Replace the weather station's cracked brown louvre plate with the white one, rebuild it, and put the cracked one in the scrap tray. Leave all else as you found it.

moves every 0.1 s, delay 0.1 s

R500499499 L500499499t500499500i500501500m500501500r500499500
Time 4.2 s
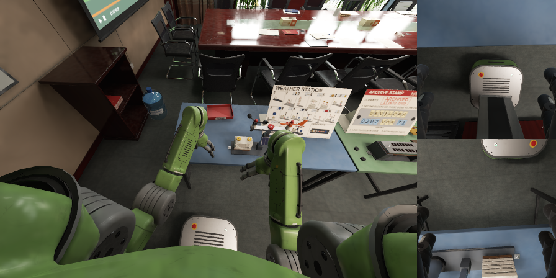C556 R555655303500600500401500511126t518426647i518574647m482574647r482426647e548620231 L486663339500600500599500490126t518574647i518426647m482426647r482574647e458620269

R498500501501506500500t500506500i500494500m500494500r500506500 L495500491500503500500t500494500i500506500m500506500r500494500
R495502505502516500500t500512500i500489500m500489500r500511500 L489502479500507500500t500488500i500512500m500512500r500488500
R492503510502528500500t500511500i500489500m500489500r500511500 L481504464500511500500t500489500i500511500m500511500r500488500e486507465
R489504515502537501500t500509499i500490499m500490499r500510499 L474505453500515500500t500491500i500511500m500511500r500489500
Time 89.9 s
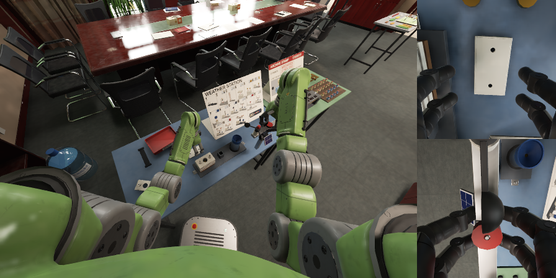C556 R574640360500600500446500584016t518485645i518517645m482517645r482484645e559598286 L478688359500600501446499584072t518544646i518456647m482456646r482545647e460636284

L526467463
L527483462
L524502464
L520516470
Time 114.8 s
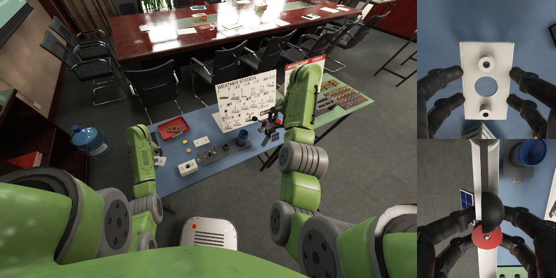C556 R585639364500600499459501591016t518485645i518517645m482517645r482484645e564596292 L425688339499600500513500599051t518533646i518466646m482466646r482533646e445637265

L557479511500488499500
L558482512500488499500
L559483512500488499500
L559484511500488499500
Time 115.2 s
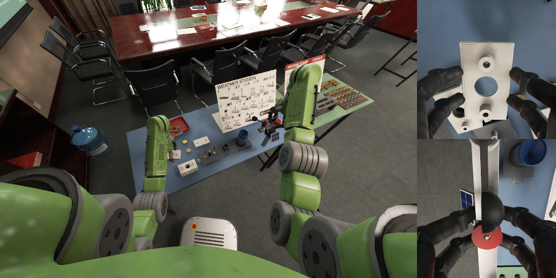C556 R585639364500600499459501591016t518485645i518517645m482517645r482484645e564596292 L449680344499600500496500600051t518533646i518466646m482466646r482533646e450635268

L559484510500489499500
L558484511500489499500
L559484511500488499500
L559485511500488499500
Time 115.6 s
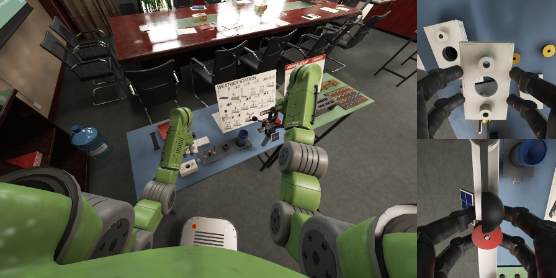C556 R585639364500600499459501591016t518485645i518517645m482517645r482484645e564596292 L473673349499600500480500598051t518533646i518466646m482466646r482533646e456633276

L558489511500489499500
L554495511501489499500
L548501509501490499500
L531507505501493499500
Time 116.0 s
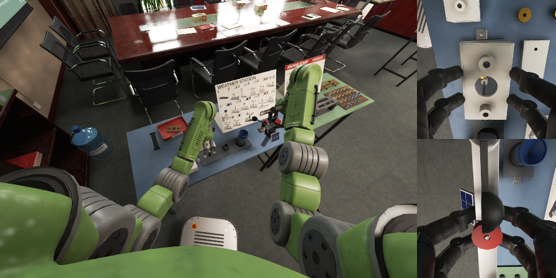C556 R585639364500600499459501591016t518485645i518517645m482517645r482484645e564596292 L497670354499600499464500593051t518533646i518466646m482466646r482533646e466630285

L515511502500496499500
L504508500
L499502499501499499500
hold
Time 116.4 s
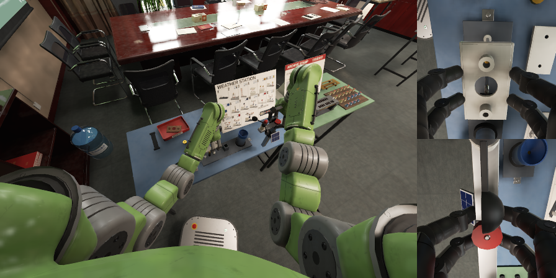C556 R585639364500600499459501591016t518485645i518517645m482517645r482484645e563596292 L504674355499600499459500591051t518533646i518466646m482466646r482533646e470630288

hold
hold
hold
hold
hold
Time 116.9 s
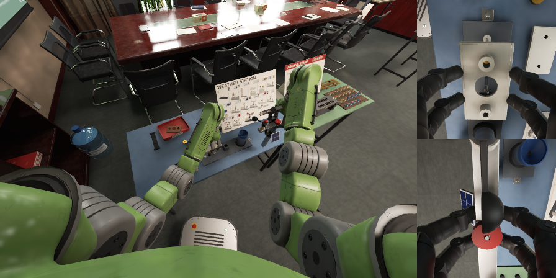C556 R585639364500600499459501591016t518485645i518517645m482517645r482484645e564596292 L503674355500600500458500591051t518533646i518466646m482466646r482533646e470631288

hold
L496500497
L493500496500501499500
L492500496
L493501497
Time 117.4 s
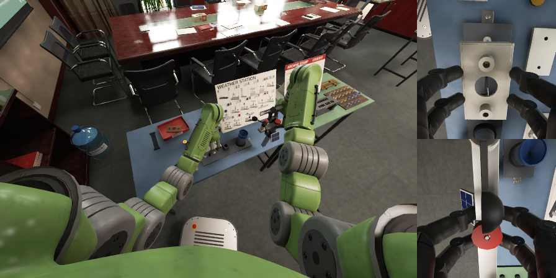C556 R585639364500600499459501591016t518485645i518517645m482517645r482484645e564596292 L502674354500600500459500591051t518533646i518466646m482466646r482533646e469632287

L495504498
L497507498
L499509498
L499509498
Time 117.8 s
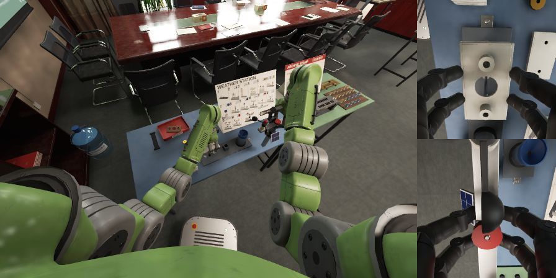C556 R585639364500600499459501591016t518485645i518517645m482517645r482484645e564596292 L501676354500600500459500591051t518533646i518466646m482466646r482533646e468633286

L499505499
hold
hold
hold
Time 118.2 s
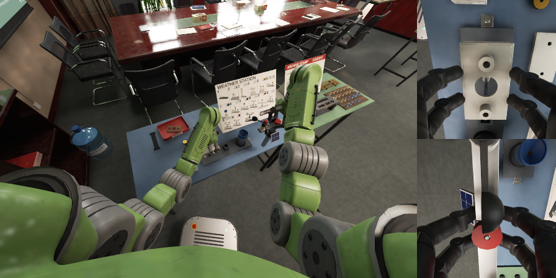C556 R585639364500600499459501591016t518485645i518517645m482517645r482484645e564596292 L501679354500600500459500591051t518533646i518466646m482466646r482533646e468634286

L499510499
L499522499
L499528498
L499528499
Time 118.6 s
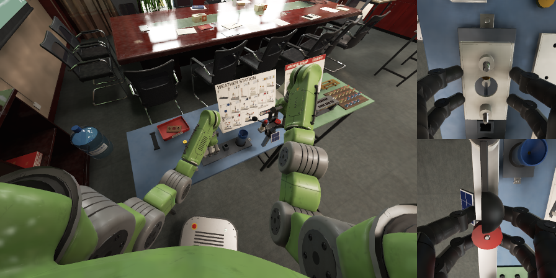C556 R585639364500600499459501591016t518485645i518517645m482517645r482484645e564596292 L501683354500600499459501591051t518533646i518466646m482466646r482533646e468635285

L499529498
L499527498
L499521499
L499514499t500488497i500517496m500517496r500485497
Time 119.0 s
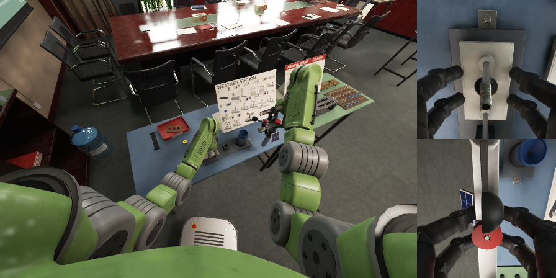C556 R585639364500600499459501591016t518485645i518517645m482517645r482484645e564596292 L501697354500600499459501591051t518533646i518466646m482466646r482533646e467639284

L499507499t500496499i500506499m500506499r500495499
Lt500501500i500499500m500499500r500501500
Lt500501500i500499500m500499500r500501500
Lt500502500i500498500m500498500r500501500
Lt500502500i500498500m500498500r500502500
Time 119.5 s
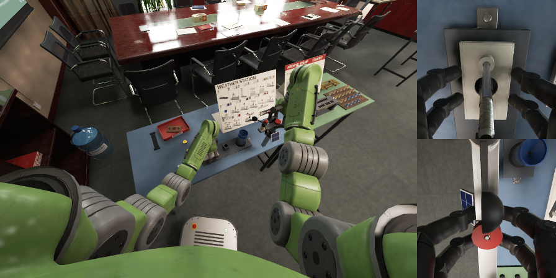C556 R585639364500600499459501591016t518485645i518517645m482517645r482484645e564596292 L501699354500600500459500591055t518535646i518464646m482464646r482535646e467639284

Lt500504500i500496500m500496500r500504500
Lt500503500i500497500m500497500
hold
Lt500501500
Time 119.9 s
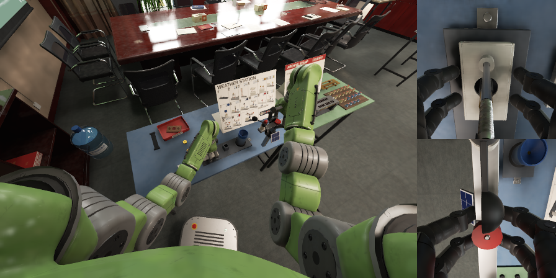C556 R585639364500600499459501591016t518485645i518517645m482517645r482484645e564596292 L501700354500600500459500591062t518539646i518461646m482461646r482539646e467639284

hold
Lm500499501
Lt500501501
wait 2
Rt501539473 L499486499t500504500i500496501m500496500r500505501
L499472499
L500461499
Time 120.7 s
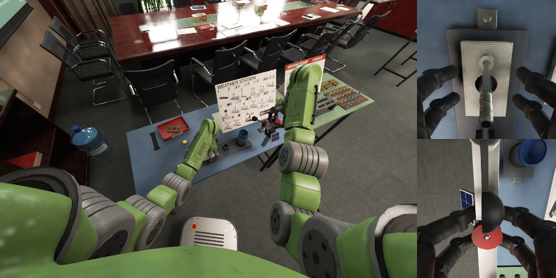C556 R585639364500600499459501591016t519485645i518517645m482517645r482484645e564596292 L501696354501600500459500591068t518542647i518458647m482458647r482542647e467639284

L500459498500501501500
L499459499
L497463498
L491474493
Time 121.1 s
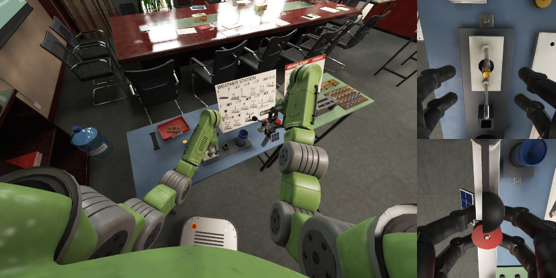C556 R585639364500600499459501591016t519485645i518517645m482517645r482484645e564596292 L500680354500600501460499592071t518544647i518457647m482456647r482544647e468635285

L482487486
L470498478
L460506472499499500500
L454512467
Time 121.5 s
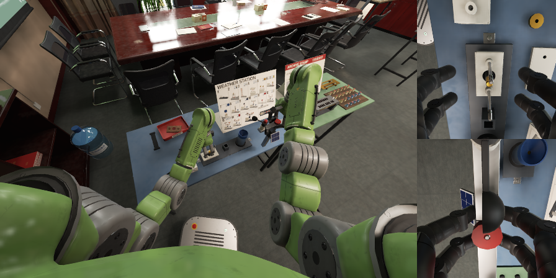C556 R585639364500600499459501591016t519485645i518517645m482517645r482484645e563596292 L494675349500600501460499592071t518544647i518457647m482456647r482544647e464635280

L454516467
L457518469
L463519473
L475517481
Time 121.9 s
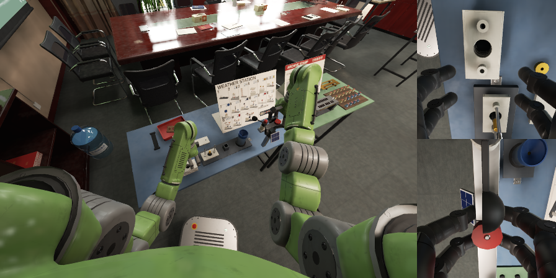C556 R585639364500600499459501591016t519485645i518517645m482517645r482484645e564596292 L474682335500600500459500591071t518544647i518457647m482456647r482544647e455640265

L486514490
L494508496
hold
hold
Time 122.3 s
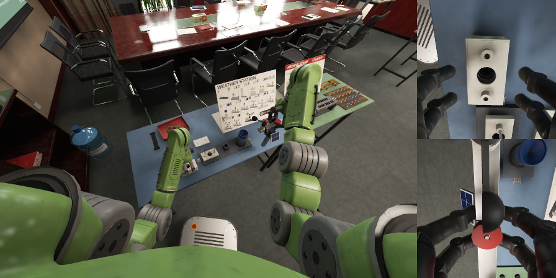C556 R585639364500600499459501591016t519485645i518517645m482517645r482484645e564596292 L468687331500600500459500591071t518544647i518457647m482456647r482544647e452643258

hold
L499509498
L499518498501501500500
L499519499
L499513500
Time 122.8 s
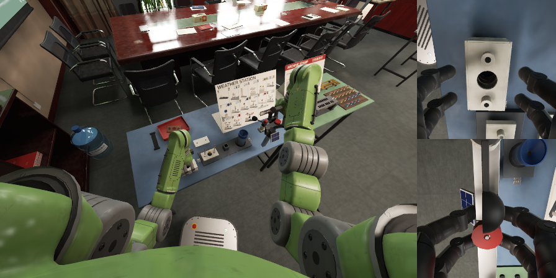C556 R585639364500600499459501591016t519485645i518517645m482517645r482484645e564596292 L468690331500600500460500591071t518544647i518457647m482456647r482544647e452644257

L499507499
hold
hold
Lt500497500i500502500m500503500r500498500
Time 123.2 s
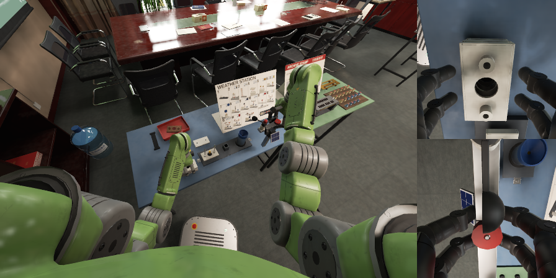C556 R585639364500600499459501591016t519485645i518517645m482517645r482484645e564596292 L468694331500600500460500592071t518544647i518457647m482456647r482544647e452645256

Lt500492500i500508500m500508500r500492500
Lt500488500i500512500m500512500r500489500
Lt500489500i500511500m500511500r500488500
Lt500496499i500506499m500507499r500494499
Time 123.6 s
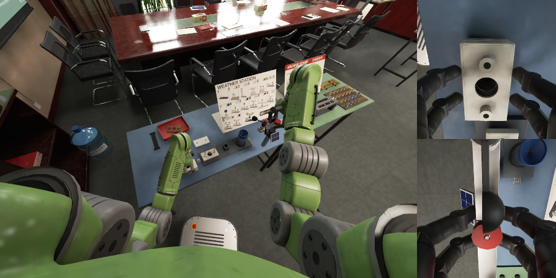C556 R585639364500600499459501591016t519485645i518517645m482517645r482484645e564596292 L468694331500600500460500592054t518535647i518464647m482464647r482536647e452645256

Lt500491498i500515497m500514497r500487497
Lt500484496i500524494m500523494r500478494
Lt500483496i500524494m500523494r500477494
hold
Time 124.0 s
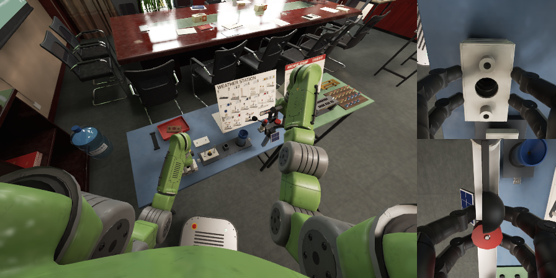C556 R585639364500600499459501591016t519485645i518517645m482517645r482484645e564596292 L468694331500600500460500592051t518534647i518466647m482466646r482534646e452645256

hold
L500488499
L501476500
L505463503
L510456507
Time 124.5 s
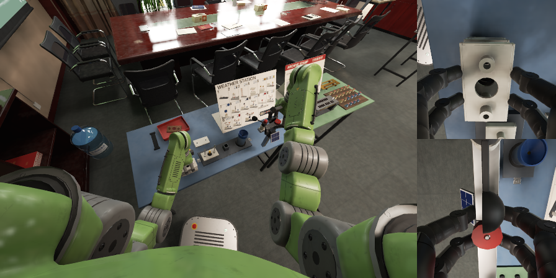C556 R585639364500600499459501591016t519485645i518517645m482517645r482484645e564596292 L468691331500600501460499592051t518533646i518466647m482466646r482534646e452644257

L520458514499499500500
L530467520
L540479528
L547488533
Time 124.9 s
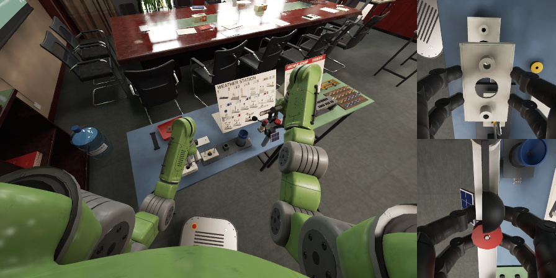C556 R585639364500600499459501591016t519485645i518517645m482517645r482484645e564596293 L477673337499600500459500591051t518533646i518466647m482466646r482534646e456636267

L548496533
L544501530
L531505521
L517507511
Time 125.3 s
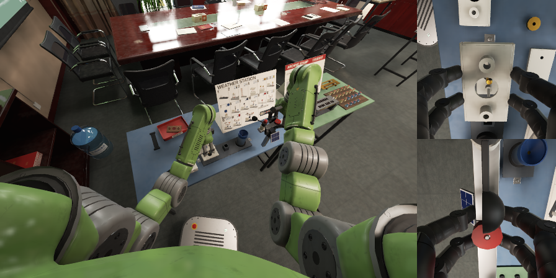C556 R585639364500600499459501591016t519485645i518517645m482517645r482484645e564596292 L496671350499600499459501591051t518533646i518466647m482466646r482534646e466632283

L506505503
hold
hold
L498500499501500499500
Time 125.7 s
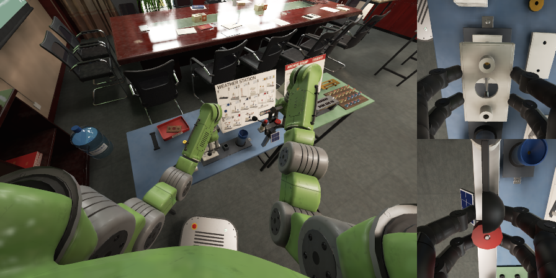C556 R585639364500600499459501591016t519485645i518517645m482517645r482484645e564596292 L501673354499600499459500591051t518533646i518466647m482466646r482534646e469632287

L499500500
hold
hold
hold
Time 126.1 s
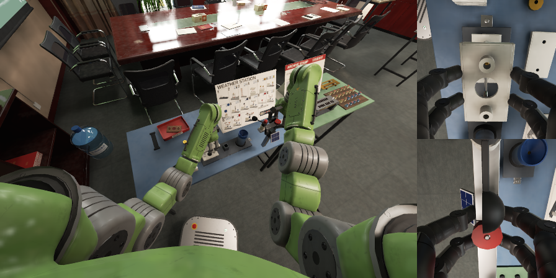C556 R585639364500600499459501591016t519485645i518517645m482517645r482484645e564596292 L501674354500600500459500591051t518533646i518466647m482466646r482534646e468633287

L498501498
L498504497
L498508497
L499509499
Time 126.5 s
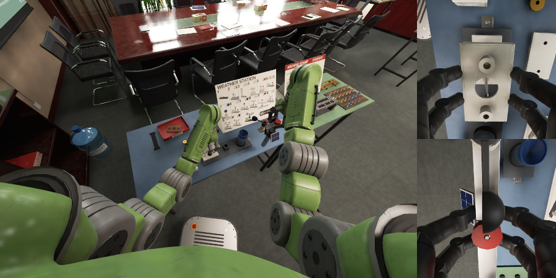C556 R585639364500600499459501591016t519485645i518517645m482517645r482484645e564596292 L501675353500600500459500591051t518533646i518466647m482466646r482534646e468633286

L499509499
L499508499
hold
L499501499
